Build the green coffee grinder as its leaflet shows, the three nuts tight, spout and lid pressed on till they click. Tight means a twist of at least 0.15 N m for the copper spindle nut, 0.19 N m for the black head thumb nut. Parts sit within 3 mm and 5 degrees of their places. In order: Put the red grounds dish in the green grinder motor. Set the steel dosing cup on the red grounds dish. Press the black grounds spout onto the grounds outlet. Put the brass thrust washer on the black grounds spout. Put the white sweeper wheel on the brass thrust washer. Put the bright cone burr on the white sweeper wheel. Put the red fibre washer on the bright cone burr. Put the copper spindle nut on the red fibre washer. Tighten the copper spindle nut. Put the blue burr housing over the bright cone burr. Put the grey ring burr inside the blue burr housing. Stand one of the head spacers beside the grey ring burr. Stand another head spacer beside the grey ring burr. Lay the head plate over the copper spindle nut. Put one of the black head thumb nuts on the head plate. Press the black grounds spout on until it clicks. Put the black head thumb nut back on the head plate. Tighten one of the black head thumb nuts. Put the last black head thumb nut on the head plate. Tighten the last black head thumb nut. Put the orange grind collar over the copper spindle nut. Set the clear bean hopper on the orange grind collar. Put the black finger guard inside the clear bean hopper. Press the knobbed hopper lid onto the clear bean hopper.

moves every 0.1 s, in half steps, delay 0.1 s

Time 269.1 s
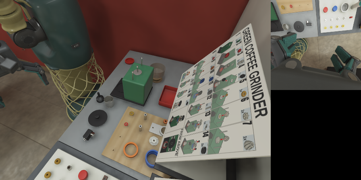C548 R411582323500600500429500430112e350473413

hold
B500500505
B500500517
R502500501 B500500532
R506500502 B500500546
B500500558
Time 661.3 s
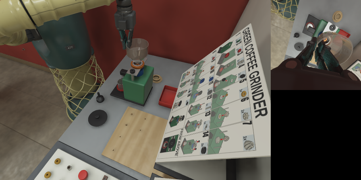C548 R486594408500600500597500477008e381545349

R502508501
R502508501
R499508502
R499506502
R500504500
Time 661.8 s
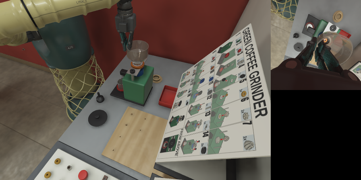C548 R486597409500600500597500477008e381546349

R500504500
R500506500
R500506500e503508497
R500508500e503510497
R500508500
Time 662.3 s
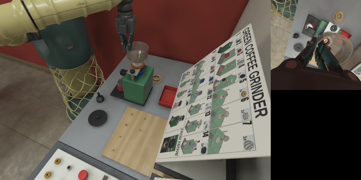C548 R486598409500600500597500477008e382547349

R500506500
R500504500
R500504500
R500506500
hold
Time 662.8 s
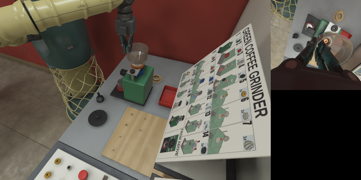C548 R486600409500600500597500477008e382547348

R500500500
hold
hold
hold
hold
hold
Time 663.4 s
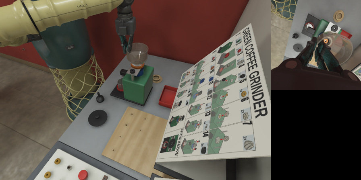C548 R486600409500600500597500477008e382547349

R502500501500500500514
R502500501500500500513
hold
hold
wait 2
R500482500
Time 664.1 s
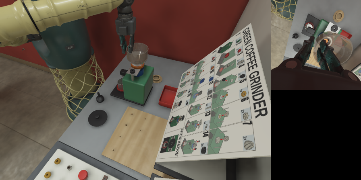C548 R486600409500600500597500477021e382547349

R499462502
R495452503500502500500e495478509
R489454504500506500500e491480505
R470468499500516500500e473478496
R447486496500526500500e454480487
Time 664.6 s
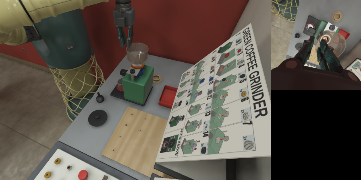C548 R483589409500600500596500471021e378541350

R432514492500530500500e442492477
R429540489500532500500e440502472
R435564489502528501500e445516469
R441576491502526501507e454524471
R442582492502524501500e456526472
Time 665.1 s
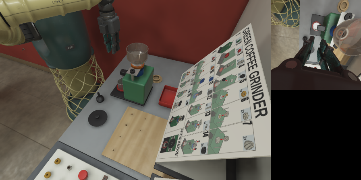C548 R465602407501600500584499446025e363543342

R442584489500524503500e457528473
R444586486500522500500e459530475
R448586484500522500500e460532476
R451586481502520501500e463536476
R455588479502516501500e465540477
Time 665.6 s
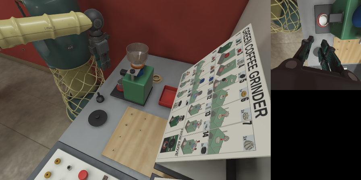C548 R450625403500600500571500430028e351552335

R459588475500516500500e465542477
R460588473500516500500e468546479
R461584472500514500500e467542481
R464582474500514500500e470542483
R472568480499512502500e480538487
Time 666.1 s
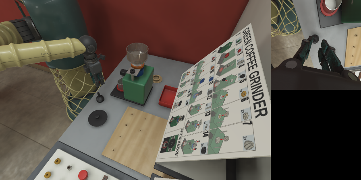C548 R439649395500600500560500420028e342563330

R480556487499508502500
R491538492498506499500
R497526497
R500512500
hold
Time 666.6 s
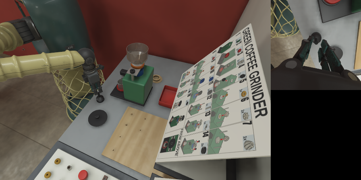C548 R436659394500600500557500417028e341568328

hold
R502512501
R503528500e510522498
R503532500
R500528500
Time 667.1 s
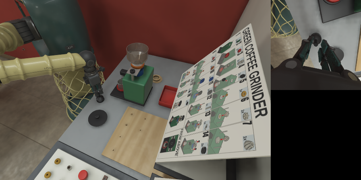C548 R437664393500600500557500417028e342572328

R500524500
R502520501
R502512501
hold
hold
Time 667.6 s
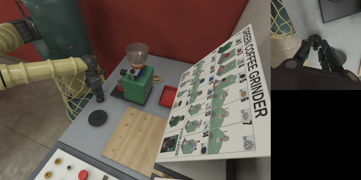C548 R437668394500600500557500418028e343573327

R500498500500500500472
hold
R500500500
hold
hold
hold
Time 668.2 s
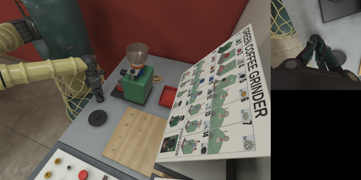C548 R437668393500600500557500418008e343573327

R502486501e497498500
R504468501e497488503
R512450504500504500500e501472506
R521434506500506500500e508462509
R526418506500506500500e510456513
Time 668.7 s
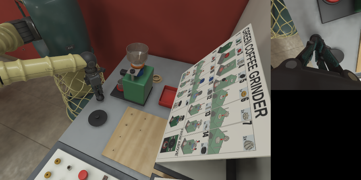C548 R438660394501600500555500416008e343568329

R531406507500506500500e509448515
R531402507502506501500e513448518
R532400508502506501500e515446520
R534402509500508500500e517448521
R535402508500508500500e518450522
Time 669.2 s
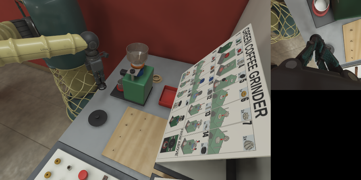C548 R447634396500600500550500413008e346554333

R537404509500506500500e521454522
R539404508500506500500e524456524
R539404508500506500500e526456526
R541404510500506500500e527456527
R541406510500506500500e527456530
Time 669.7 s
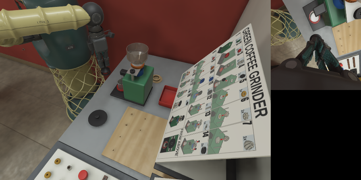C548 R457607398500600500544500410008e353541340

R542408511500506500500e531456532
R545406511500506500500e532458533
R550410512500506500500e538460536
R562422512500506500500e550464540
R577440516498508499500e565472544
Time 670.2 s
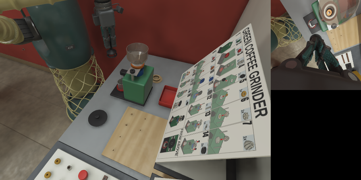C548 R470582400500600501539501408008e363530350

R592464520498508499500e579484545
R598486522498508499500e585494545
R589516517498508499500e578506537
R571542513498508499500e562518524
R543558507500506497500e539524508
